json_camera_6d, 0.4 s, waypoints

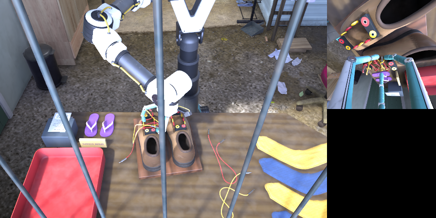R -24 71 1202, -24 52 82, -76 43 -50, 47, tips 0 -15 199, 11 9 200, -52 30 200. Base. Camera 1835, -2 -69 -72
{"arm": {"position": [-0.024, 0.071, 1.202], "rotation": [0.609, 0.738, -0.290, -0.755, 0.427, -0.497], "gripper": 0.047, "thumb": [0.000, -0.015, 0.199], "index": [0.011, 0.009, 0.200], "middle": [-0.052, 0.030, 0.200]}, "base": [0.000, 0.000, 0.000]}

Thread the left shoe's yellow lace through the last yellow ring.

{"arm": {"position": [-0.027, 0.074, 1.202], "rotation": [0.614, 0.734, -0.289, -0.751, 0.431, -0.501], "gripper": 0.036, "thumb": [0.000, -0.009, 0.199], "index": [0.004, 0.001, 0.202], "middle": [-0.052, 0.030, 0.200]}, "base": [0.000, 0.000, 0.000]}
